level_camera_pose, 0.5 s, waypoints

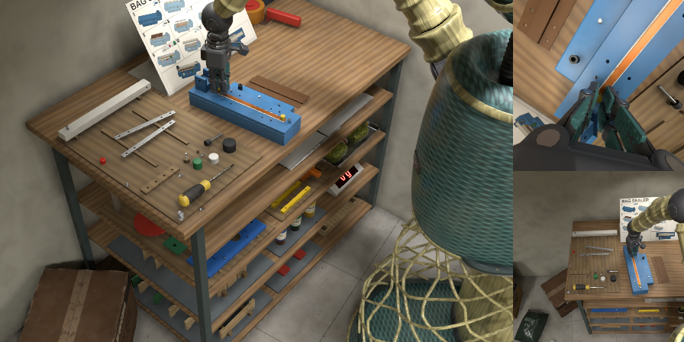R -103 1195 1572, 0 100 0, -24 0 -97, 12. Base. Camera 1276, 0 70 71, 100 0 0
R474799643500600500476500403012 B500500500

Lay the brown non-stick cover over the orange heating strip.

R474798643500600500476500403013
